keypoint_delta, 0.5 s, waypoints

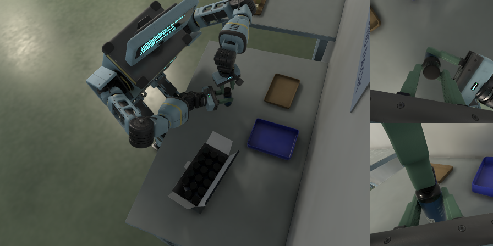R 34 1221 817, 93 27 24, 25 0 -97, 36. L 27 1158 815, 1 100 0, -92 1 -39, 37. Base. Camera 2136, -12 86 49, 99 14 0

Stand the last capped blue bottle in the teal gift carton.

R500500500501499495499499504 L500500499522500492478501512 B500500500
